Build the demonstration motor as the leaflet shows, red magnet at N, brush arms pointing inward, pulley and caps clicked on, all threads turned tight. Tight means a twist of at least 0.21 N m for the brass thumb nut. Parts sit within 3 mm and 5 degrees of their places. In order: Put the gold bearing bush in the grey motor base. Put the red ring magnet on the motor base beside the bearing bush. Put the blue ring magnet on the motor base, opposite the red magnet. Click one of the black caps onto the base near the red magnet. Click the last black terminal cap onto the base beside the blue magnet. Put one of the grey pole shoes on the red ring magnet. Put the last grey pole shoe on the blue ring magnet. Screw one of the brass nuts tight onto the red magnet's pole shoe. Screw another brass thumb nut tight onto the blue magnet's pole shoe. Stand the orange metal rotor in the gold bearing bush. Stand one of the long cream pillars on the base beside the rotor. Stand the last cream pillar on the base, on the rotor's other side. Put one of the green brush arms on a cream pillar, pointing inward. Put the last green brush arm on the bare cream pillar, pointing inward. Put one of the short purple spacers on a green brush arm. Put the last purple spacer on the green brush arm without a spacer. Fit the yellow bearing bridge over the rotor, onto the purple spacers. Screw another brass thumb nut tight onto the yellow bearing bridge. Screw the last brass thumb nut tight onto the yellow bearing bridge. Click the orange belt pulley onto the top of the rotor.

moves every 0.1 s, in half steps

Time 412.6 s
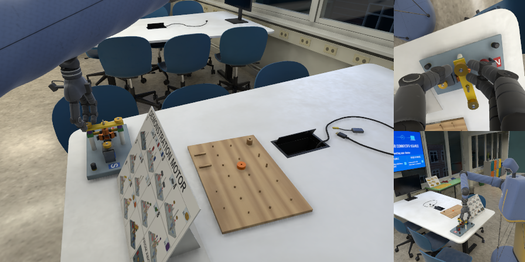C535 R394624447500600500504500600030t500474676i515526678m485526678e479502393

R497498499500494500500m500501500
R498496501500462500500
R498494501500426500500e497484497
R500496500499406498500
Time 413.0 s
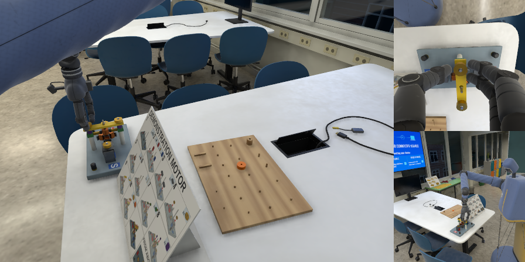C535 R394623447500600500468500595031t500473676i515526678m485526678e479500393

R500498500499404498500
R498498501500404500500e493484499
R501496502500402500500
R501496502500402500500e490476498
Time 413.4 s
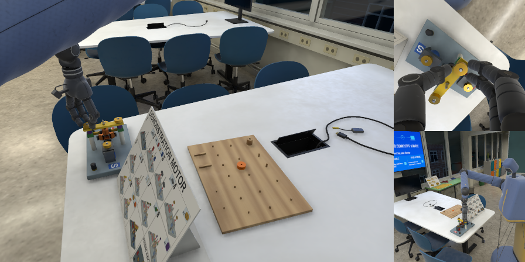C535 R394624447499600500415500552031t500473676i515526678m485526678e477495393

R498498501500402500500
R498498501502402499500
R498498501501404497500e489480501
R499498503499404498500e485474500
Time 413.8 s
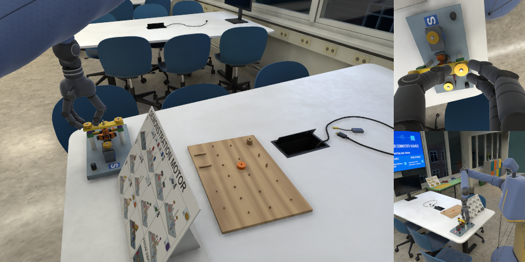C535 R394624447500600500401500484031t500473676i515526678m485526678e475491392

R497498503500404500500
R496496502500404500500e487478500
R496496502502402499500
R495498503502402499500e483474501
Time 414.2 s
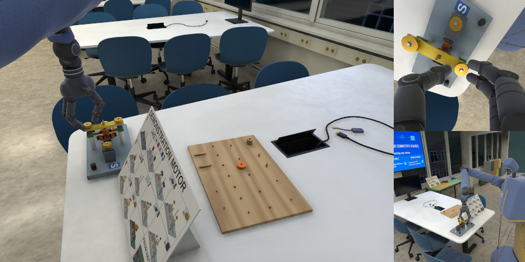C535 R394624448499600500435500424031t500473676i515526678m485526678e472485393

R494498501500404500500
R496498500499404498500
R496498500499402498500e483478501
R496498500502402499500
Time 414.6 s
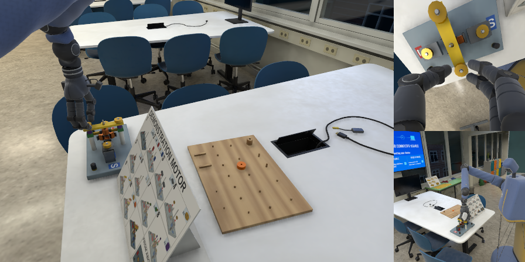C535 R394624448500600500501500400031t500473676i515526678m485526678e467480393

R493496499500404500500e482476499
R495496498500406500500
R496496500500404500500e480476500
R497500497500402500500
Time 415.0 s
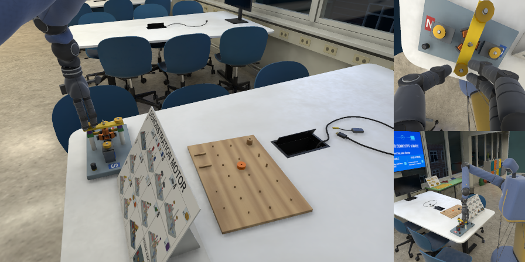C535 R393624448500600499565500424031t500473676i515526678m485526678e463474393

R497498497502404499500
R496498495502404499500e478474499
R497498497499402498500
R495496498499404498500
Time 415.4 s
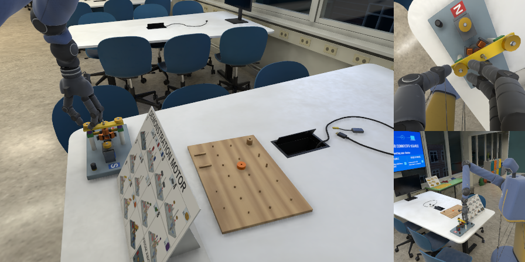C535 R393624448500600500599500484031t500473676i515526678m485526678e458468393

R497498497500406500500t500503500i500496500m500496500
R498498496500418500500t500504500i500495500m500495500
R499500498500436500500i500495500e513514500
R497500499500464500500t500504500i500495500m500495500
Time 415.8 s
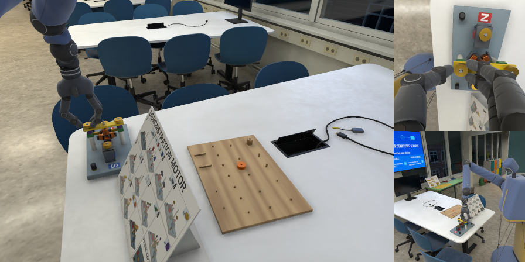C535 R393624447500600500593500537023t500477676i515522678m485522678e456466393

Rt500504501i500499500m500501500e518520501
Rt500499501m500499500
Rt500508497i500493498m500493498
Rt500518491i500485494m500484494
